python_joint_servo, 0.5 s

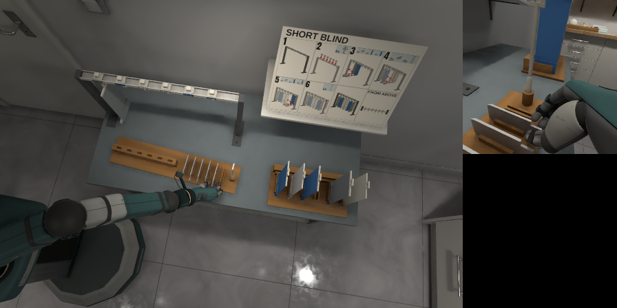R joints -32 68 80 -17 45, 655 406 43, 6 54 -84, 100 -5 4, 14, tips 15 32 124, 21 62 125, 4 61 125. Torso joints 658. Base. Camera 758 190 1316, -4 27 -96, 98 19 1
arm.servo_j([-0.551, 1.185, 1.391, -0.299, 0.793])
arm.gripper.move(0.014)
arm.move_thumb(0.015, 0.032, 0.124)
arm.move_index(0.021, 0.062, 0.125)
arm.move_middle(0.004, 0.061, 0.125)
torso.move(0.658)
base.move(0.000, 0.000, 0.000)

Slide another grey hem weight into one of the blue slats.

arm.servo_j([-0.553, 1.200, 1.377, -0.300, 0.794])
arm.gripper.move(0.006)
arm.move_thumb(0.015, 0.037, 0.124)
arm.move_index(0.021, 0.059, 0.125)
arm.move_middle(0.004, 0.056, 0.125)
